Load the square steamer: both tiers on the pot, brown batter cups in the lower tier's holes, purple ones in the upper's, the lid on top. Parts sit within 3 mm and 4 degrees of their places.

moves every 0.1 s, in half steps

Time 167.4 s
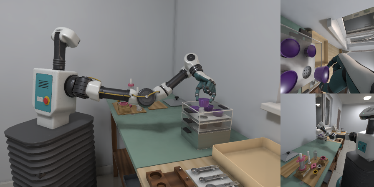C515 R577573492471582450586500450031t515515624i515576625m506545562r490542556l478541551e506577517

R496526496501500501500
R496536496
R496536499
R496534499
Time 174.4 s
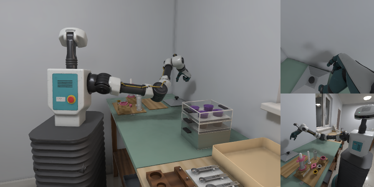C515 R581580648481584551597506525041t515508625i515586626m506544574r490540566l478539559e526580558

hold
hold
hold
hold
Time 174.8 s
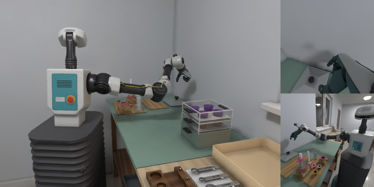C515 R582580647481584551597506525041t515508625i515586626m506544574r490540566l478539559e525580558

hold
hold
R492516514507498501500
R488536536516496501500
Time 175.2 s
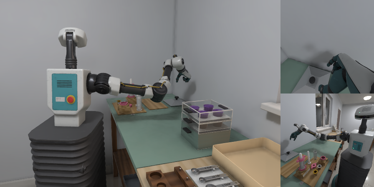C515 R581582650481582553596506526041t515508625i515586626m506544574r490540566l478539559e525580558

R484556554524494504500
R483562561531494505500
R482572560536494506500
R483574553537492505500
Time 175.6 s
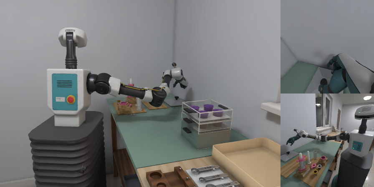C515 R578596663475569568595503532041t515508625i515586626m506544574r490540566l478539559e524587556

R488570538531494505500
R492564526524496504500
R493552513516498501500
R494538503
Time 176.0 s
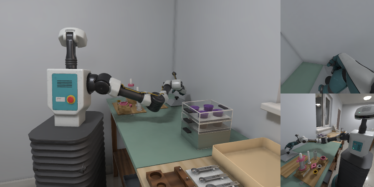C515 R577608668472557577594500535041t515508625i515586626m506544574r490540566l478539559e521595555

R497518497
hold
hold
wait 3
R494494497
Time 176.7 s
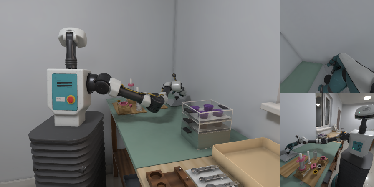C515 R577610668472557577594500534041t515508625i515586626m506544574r490540566l478539559e521596555

hold
R496494499
hold
hold
